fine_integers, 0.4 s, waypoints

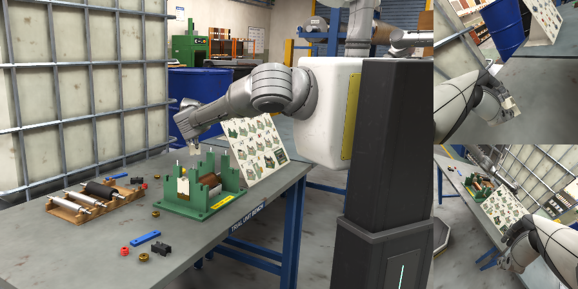R 408 -449 350, 0 0 -100, 57 82 0, 34, tips 14 26 134, 25 76 136, 7 76 136, -11 76 131. L 863 136 85, -3 -21 -98, -99 10 0, 19, tips 15 -32 134, 25 -67 136, 7 -68 135, -12 -67 131. Base. Camera -696 750 539, 88 -41 -26, -42 -91 2
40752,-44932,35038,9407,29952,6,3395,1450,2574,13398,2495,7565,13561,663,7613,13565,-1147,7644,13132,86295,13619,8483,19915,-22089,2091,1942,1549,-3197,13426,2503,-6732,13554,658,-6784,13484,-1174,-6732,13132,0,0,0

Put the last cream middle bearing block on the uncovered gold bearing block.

40713,-44923,35054,9408,29951,4,3388,1483,2578,13402,2492,7562,13563,662,7560,13561,-1149,7648,13130,85524,14357,9211,19912,-22093,2093,409,1849,-6300,12126,2303,-4934,12854,616,-6096,13218,-1168,-6251,12956,-4,2,-2
